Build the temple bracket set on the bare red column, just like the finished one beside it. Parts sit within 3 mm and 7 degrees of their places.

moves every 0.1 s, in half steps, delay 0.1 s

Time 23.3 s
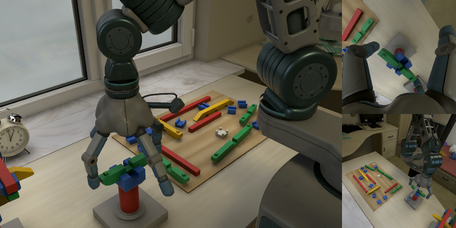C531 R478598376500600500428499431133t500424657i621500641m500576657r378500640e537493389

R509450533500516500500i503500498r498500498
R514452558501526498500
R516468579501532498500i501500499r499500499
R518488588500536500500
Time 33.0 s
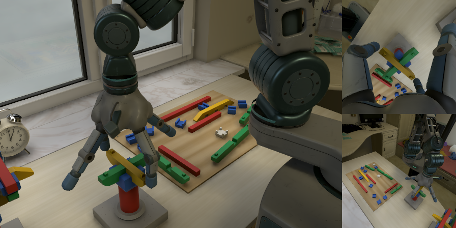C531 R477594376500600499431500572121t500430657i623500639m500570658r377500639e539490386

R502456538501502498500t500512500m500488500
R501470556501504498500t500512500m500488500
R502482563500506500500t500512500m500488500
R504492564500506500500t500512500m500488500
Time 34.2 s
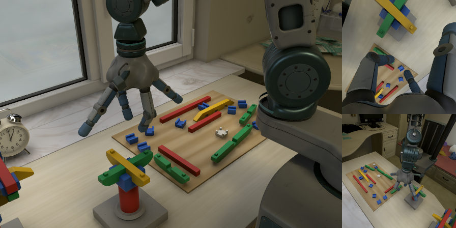C531 R479594408501600499440501580039t500472658i624500638m500530658r376500638e540492397

R503546545500506500500t500505499i498500502m500496498r502500502
R500548546500506500500t500501500i500500499m500499500r500500499
R502548547501506503500
R503546545501504503500i501500499
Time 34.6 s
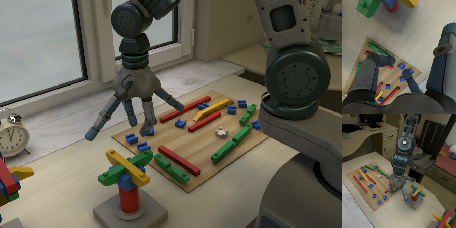C531 R480605420501600500445501583032t500475657i623500639m500526657r377500639e533495404

R503546545500504500500
R503546545500504500500
R501546544
R502546542502502501500
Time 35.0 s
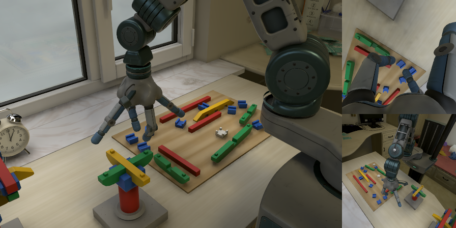C531 R480616429500600499447501585033t500474657i624500638m500527658r376500638e527500411

R500546537502502501500
R501540523
R501530510
R501518503
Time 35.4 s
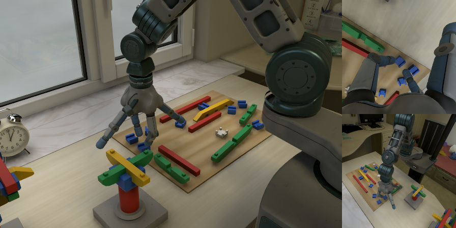C531 R480625436500600500448500585033t500474657i624500638m500527658r376500638e523505416

hold
hold
hold
hold
hold
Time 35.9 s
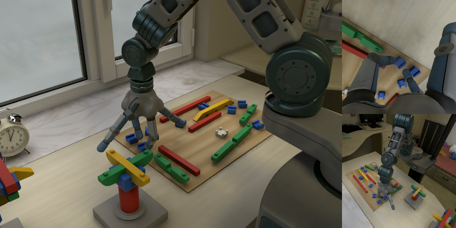C531 R480626436500600500448500585033t500474657i624500638m500527658r376500638e522506416

R500506500
R499514502
R499520502
R499524502t500505500m500495500
R499520502
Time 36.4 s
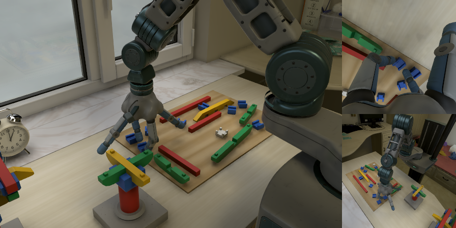C531 R480630436500600500448500585033t500474657i624500638m500526658r376500638e520508417

R500512500t500505500m500495500
R500506500t500502500
Rt500501499i498500502m500497498r501500501
R500500500i497500503r503500502
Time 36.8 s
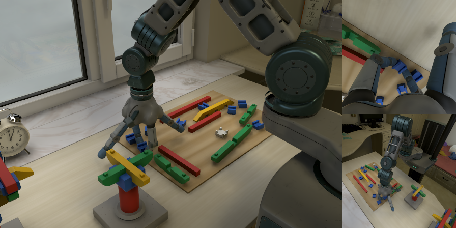C531 R480632436500600500448500585026t500479658i624500638m500523658r376500638e519509417

Rt500503499i496500503m500495498r503500503
R500498500m500496499r504500503
R500486500i497500502r505500504
R500472496i496500503
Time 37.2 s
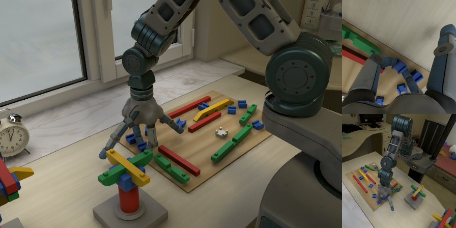C531 R480632436500600500448500585025t500479657i620500641m500523658r380500641e520508417

R496452475
R491438450500498500500e531466465
R490428431500496500500e535462453
R490424426498496499500
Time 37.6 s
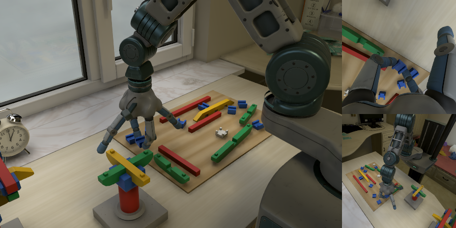C531 R479621429500600500447500585025t500479657i617500644m500523658r383500644e526501410

R489424421498494499500
R488424418499492497500i499500501r501500501
R487424420501490498500
R487424420500490500500
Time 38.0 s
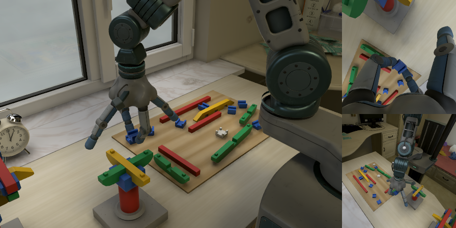C531 R477604412500600500443500582025t500479657i616500644m500523658r383500644e534494399

R487424420498490499500
R487426420498490499500
R485440412498488499500
R484458404500488500500
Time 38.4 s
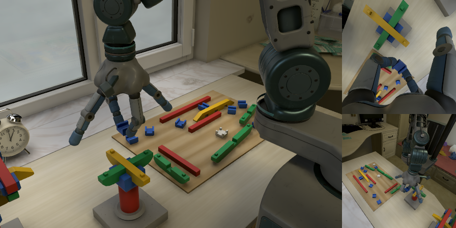C531 R474588395499600500437500578025t500479657i616500645m500523658r384500645e539491391

R484482400501490498500
R484502400499492497500
R485520416498494499500
R490528440
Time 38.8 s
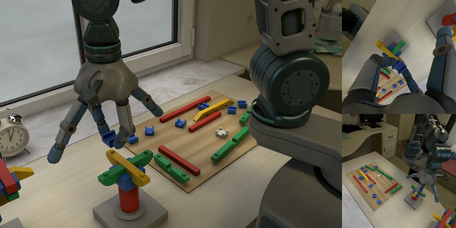C531 R470585373500600500432500573025t500479657i616500645m500523658r384500645e535491383

R496528466
R500522484
R500512496
hold
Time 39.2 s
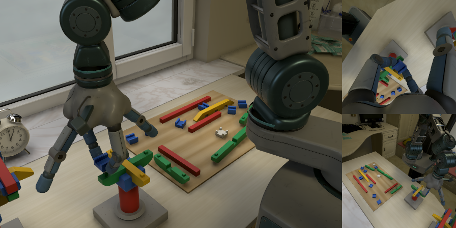C531 R469591367500600500431500573025t500479657i616500645m500523658r384500645e532492380

hold
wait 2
R499504502
R499510502
R499514502
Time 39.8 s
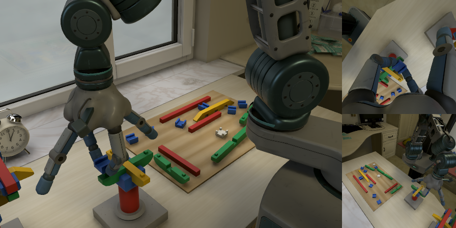C531 R469591367500600500431500573025t500479657i616500645m500523658r384500645e531492380

R500516500
R502514501
R502510501
R500504500
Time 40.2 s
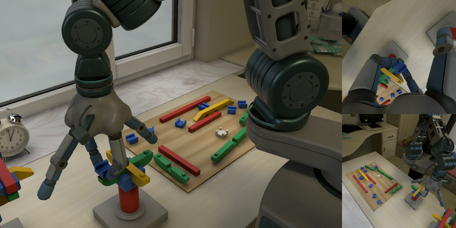C531 R469594367500600500431500573025t500479657i616500645m500523658r384500645e530493380

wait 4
Rt500501499m500498499
Rt500501500m500499500
Rt500498500m500502500
Rt500496500m500504500
Rt500495500m500505500
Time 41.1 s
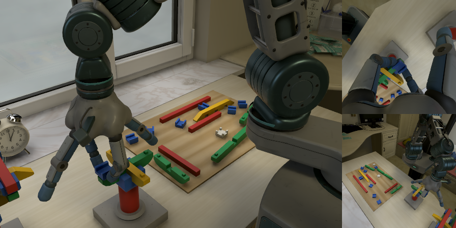C531 R469595367500600500431500573026t500478658i616500645m500524658r384500645e530493380

Rt500496500i502500499m500503500r498500499
Ri505500496r495500496
Ri506500495r494500495
R500494500i505500495r495500496
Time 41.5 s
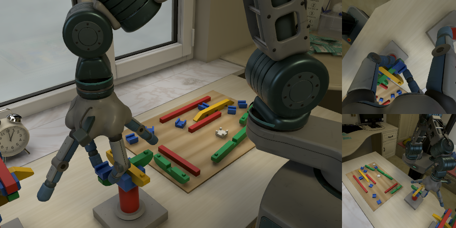C531 R469595367500600500431500573035t500473658i618500643m500528658r382500643e530493380

R500480500
R509464509i502500498r498500498
R524448522500498500500
R543450542i501500499
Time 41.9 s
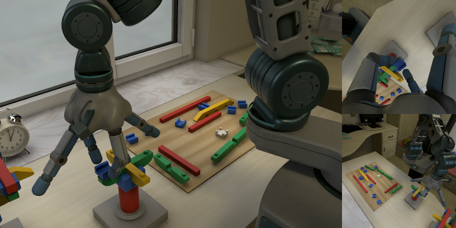C531 R470589368500600500431500572035t500473658i623500639m500527658r377500639e535491382

R560466561r499500499
R572490572i501500499
R578510575501498498500
R578522575
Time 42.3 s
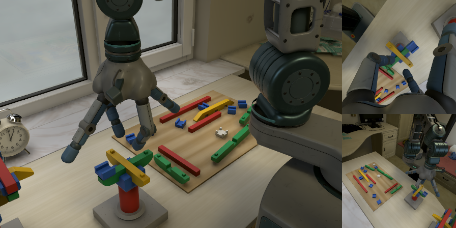C531 R484584381500600500430500572035t500473658i624500638m500527658r376500638e551489389

R576528574500498500500e562500536
R576530574500498500500
R576530574
R574528573501498498500e553500529
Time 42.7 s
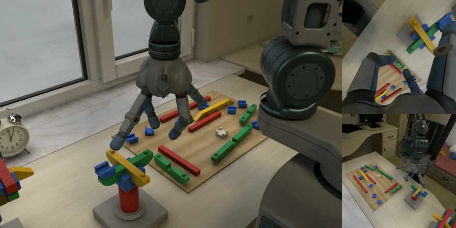C531 R500590397499600500429500570035t500473658i624500638m500527658r376500638e565489396

R574528573501496498500e550500537
R575530575e549500539
R576530574500498500500e547500535
R574530573500496500500e544500529
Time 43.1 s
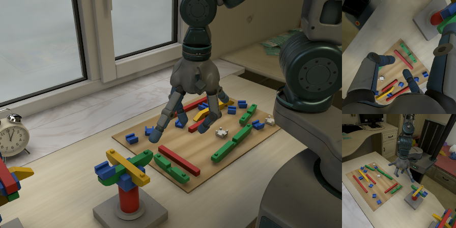C531 R516596413500600500427500569035t500473658i624500638m500527658r376500638e576489404

R576528574e541500525
R576528574500498500500e538502523
R576528574500496500500e535506524
R574530573e530510524
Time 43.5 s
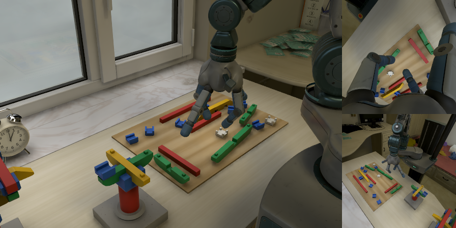C531 R531602427500600499426500567035t500473658i624500638m500528658r376500638e582489408

R576530574503498499500e527510522
R576530574503498499500
R576528574
R576530574500498500500
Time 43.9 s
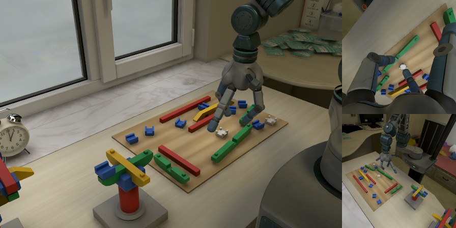C531 R549609444500600500424500565036t500473658i624500638m500528658r376500638e588492414

R576530574
R573528575502498501500
R574528573
R574528573
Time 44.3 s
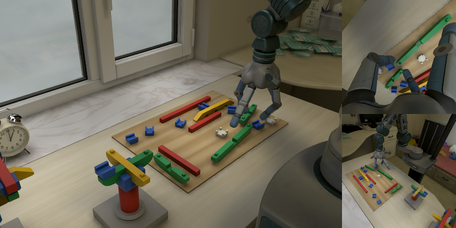C531 R563615458500600499423500564036t500473658i624500638m500528658r376500638e591494421

R572528572501498498500
R564530563
R551532549
R533528532
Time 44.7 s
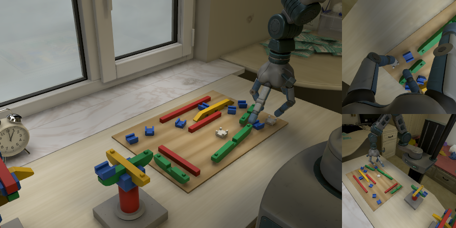C531 R580622474500600499422501563036t500473658i624500638m500528658r376500638e597501434

R516524516
R506516506
hold
hold
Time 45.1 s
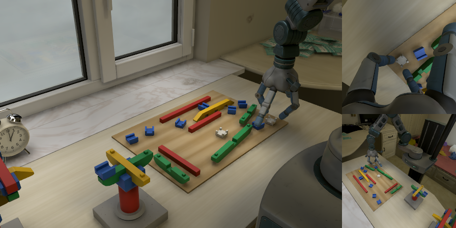C531 R583627477500600499422501563036t500473658i624500638m500528658r376500638e597503437

hold
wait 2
R497506501500502500500
R495512502500504500500
R497520501500504500500
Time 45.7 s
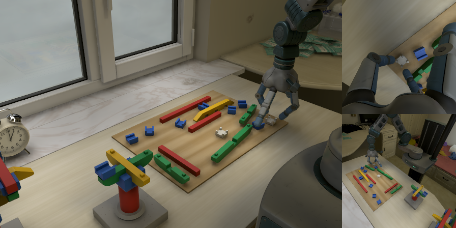C531 R583627477500600500423500564036t500473658i624500638m500528658r376500638e596504438

R500522500500504500500t500505500m500494500
R500518500
R498512499t500505500m500494500
R500506500t500503500m500497499
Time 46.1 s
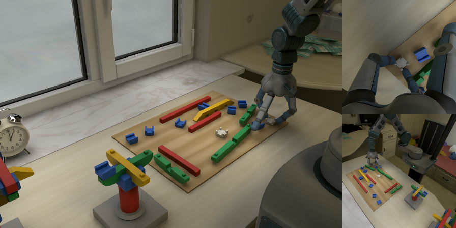C531 R583631477500600500424500565028t500477658i624500638m500524658r376500638e595506440

Rt500503499i499500501m500495498r501500501
Ri497500503r503500503
Rt500503499i496500504m500494498r504500504
R500498500t500503499
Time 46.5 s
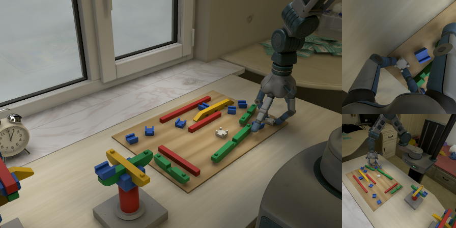C531 R583632477500600500424500565025t500478658i622500640m500522658r378500640e595506440

R500488500i497500502r503500502
R495474497500498500500
R481460480500492500500i498500502r502500502
R463452459500486500500i495500504m500495498r505500504
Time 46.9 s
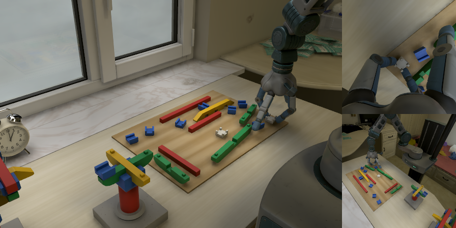C531 R582628477500600500423500564025t500478658i619500643m500522658r382500643e596503437

R447454439500480500500e492470441
R435462428500478500500i498500501r502500501
R432466424500476500500i499500501r501500501
R431466423498476499500
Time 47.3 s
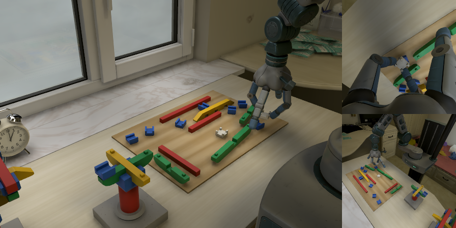C531 R572620466500600501416500554025t500478658i615500646m500522658r386500646e594497427

R432466421497474501500
R432468421497472501500i501500499r498500499
R432468421498470499500i503500497r497500497
R431468423498468499500
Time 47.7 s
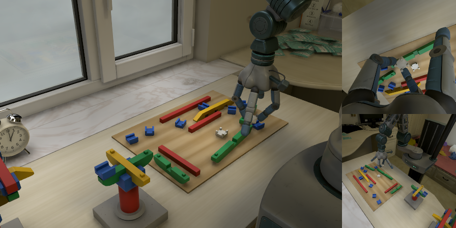C531 R555612447500600500406500534025t500478658i615500646m500522658r385500646e590492413

R432466424497468501500
R432466424499466502500
R431466423500464500500
R431468423498464499500
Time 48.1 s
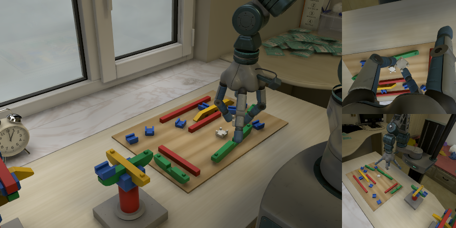C531 R542605433500600500401500514025t500478658i618500644m500522658r382500644e589490409

R431468423497466501500
R431466423497466501500
R431466423500464500500
R431468423500466500500
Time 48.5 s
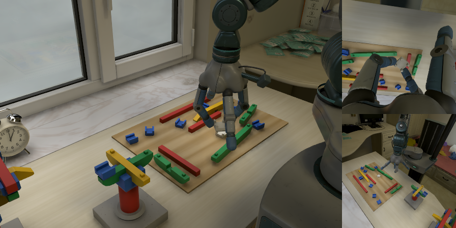C531 R525597414500600500401500484025t500478658i618500644m500522658r382500644e582489406

R432466424498468499500
R432466424498468499500
R431468423499470502500
R431468423499472502500
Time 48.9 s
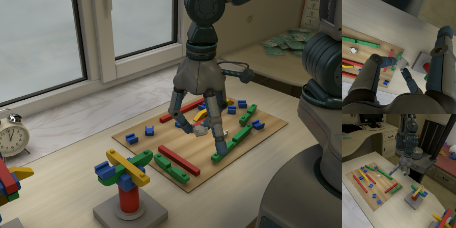C531 R511590397501600500408501461025t500478658i618500644m500522658r382500644e572490404

R431470423500474500500
R431476423500474500500e434514475
R432490424498476499500e430516473
R438506427497480501500e430516470
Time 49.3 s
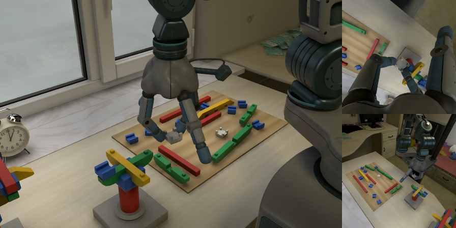C531 R497584383501600500416501445025t500478658i618500644m500522658r382500644e561491400

R447520439499482502500e439514471
R461530455499486502500e452516476
R479528477499492502500
R491522491499496502500
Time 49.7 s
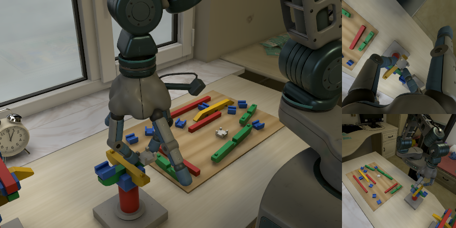C531 R486588370501600500425501434025t500478658i618500644m500522658r382500644e547495393

hold
R500502500
hold
hold
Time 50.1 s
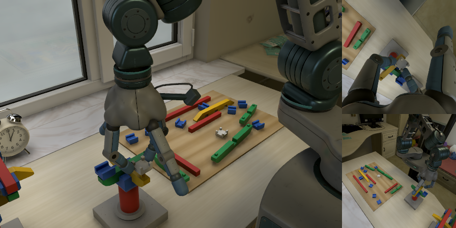C531 R485591369501600499426500433025t500478658i618500644m500522658r382500644e546495392

hold
R499506502500498500500
R499510502
R499514502
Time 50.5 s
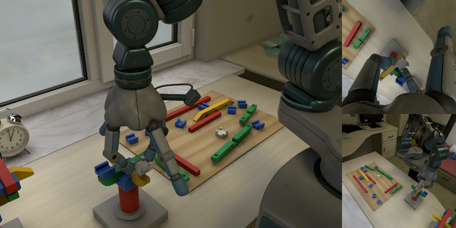C531 R484592369501600499426500432025t500478658i618500644m500522658r382500644e545496392

R502516501
R502514501
R500510500
hold
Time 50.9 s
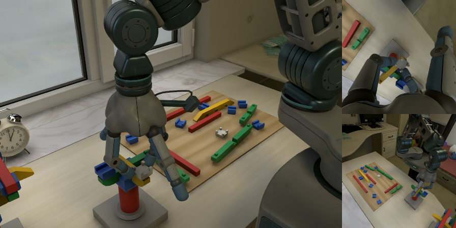C531 R484595369501600499426500432025t500478658i618500644m500522658r382500644e544496392

hold
hold
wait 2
Rt500502499m500498499
Rt500501500m500499500
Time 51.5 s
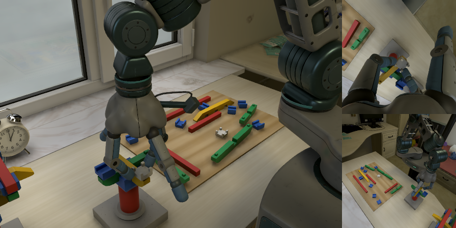C531 R484595369501600499426500432025t500478658i618500644m500522658r382500644e544496392

Rt500498500m500502500
Rt500495500m500504500
Rt500494500i502500499m500506500r498500499
Rt500496500i504500497m500504500r496500497
Rt500499500i505500496r495500496
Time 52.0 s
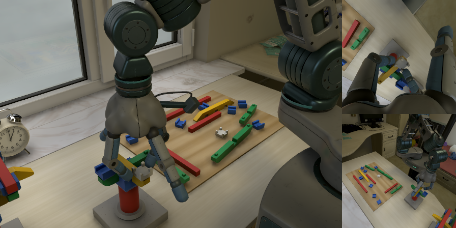C531 R484595369501600499426500432036t500472658i619500643m500527658r381500643e544496392

Ri504500496m500500499r496500496
R500494500i503500497r497500497
R500482500r498500498
R507466508
